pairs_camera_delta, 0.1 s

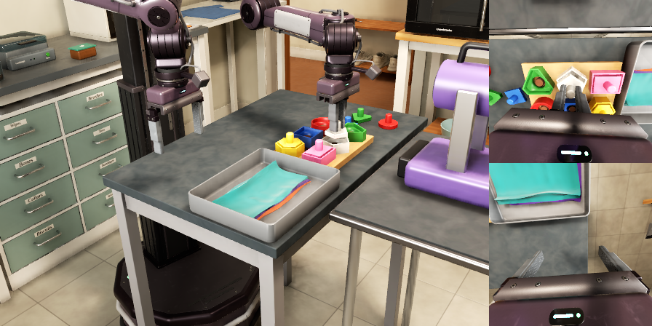R -138 -55 1088, 5 89 45, -61 38 -69, 110. L 225 -93 1238, 5 89 45, -69 36 -62, 17. Base. Camera 570, -5 -89 -45

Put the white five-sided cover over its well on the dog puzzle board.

R: position x=+0 y=+0 z=+0 | L: position x=-3 y=+5 z=+0 rotation rx=+0.0 ry=+0.0 rz=+0.1 grip=-3 | base forward=+0 left=+0 turn_left=+0.0
